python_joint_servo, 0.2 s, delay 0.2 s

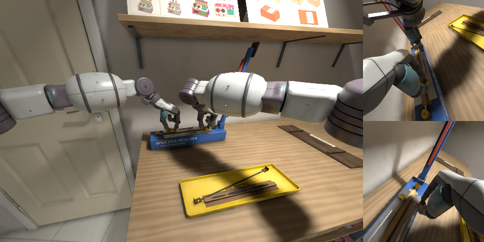R joints 137 14 -98 83 65 -102 127, 876 33 121, 16 7 -98, 52 -85 3, 6, tips 22 39 153, 24 76 155, 9 56 78. L joints -41 126 80 94 113 -54 -24, 811 213 121, 1 -2 -100, -53 85 -2, 5, tips 23 -40 153, 24 -76 155, 9 -56 78. Torso joints 283. Base. Head 14 26. Camera 266 22 443, 87 22 -44, 24 -97 0
right.servo_j([2.394, 0.239, -1.712, 1.444, 1.132, -1.777, 2.214])
right.gripper.move(0.006)
right.move_thumb(0.022, 0.039, 0.153)
right.move_index(0.024, 0.076, 0.155)
right.move_middle(0.009, 0.056, 0.078)
left.servo_j([-0.708, 2.198, 1.389, 1.638, 1.964, -0.944, -0.414])
left.gripper.move(0.005)
left.move_thumb(0.023, -0.040, 0.153)
left.move_index(0.024, -0.076, 0.155)
left.move_middle(0.009, -0.056, 0.078)
torso.move(0.283)
base.move(0.000, 0.000, 0.000)
head.move(0.243, 0.453)

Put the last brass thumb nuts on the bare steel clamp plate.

right.servo_j([2.381, 0.206, -1.717, 1.383, 1.112, -1.765, 2.201])
right.gripper.move(0.000)
right.move_thumb(0.023, 0.048, 0.152)
right.move_index(0.025, 0.067, 0.153)
left.servo_j([-0.714, 2.196, 1.385, 1.643, 1.961, -0.936, -0.419])
left.gripper.move(0.000)
left.move_thumb(0.026, -0.058, 0.148)
left.move_index(0.027, -0.059, 0.149)
